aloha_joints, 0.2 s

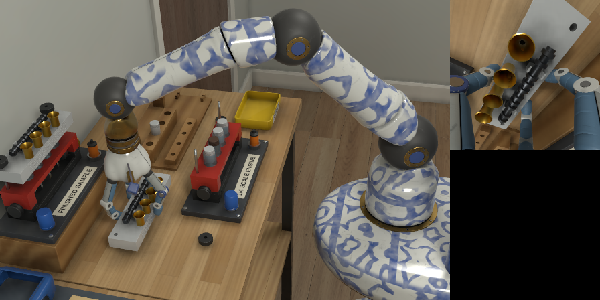R joints -20 37 2 74 -2 69 23, 567 202 42, 0 -1 -100, 100 0 0, 63, tips 0 -46 147, 29 20 146, -30 21 146. Torso joints 428. Base. Camera 105 1057 872, 24 -77 -60, -96 -26 -5
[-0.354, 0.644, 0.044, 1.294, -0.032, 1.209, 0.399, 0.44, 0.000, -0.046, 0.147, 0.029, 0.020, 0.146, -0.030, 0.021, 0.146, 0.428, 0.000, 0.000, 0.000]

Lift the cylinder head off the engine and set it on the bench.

[-0.351, 0.654, 0.043, 1.322, -0.032, 1.168, 0.396, 0.34, 0.000, -0.029, 0.144, 0.025, 0.010, 0.144, -0.025, 0.008, 0.143, 0.428, 0.000, 0.000, 0.000]
